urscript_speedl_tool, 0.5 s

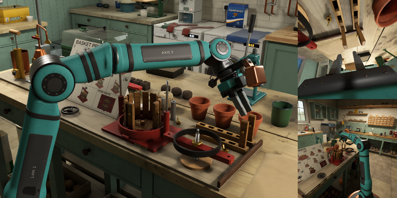R 331 485 1044, 45 81 -37, 63 0 77, 34. Camera 660, 0 39 92, 100 0 0

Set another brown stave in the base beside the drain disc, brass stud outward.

speedl(in_tool([0.007, 0.000, 0.008, 0.00, -0.02, 0.00]), a=5)
rq_move(177)
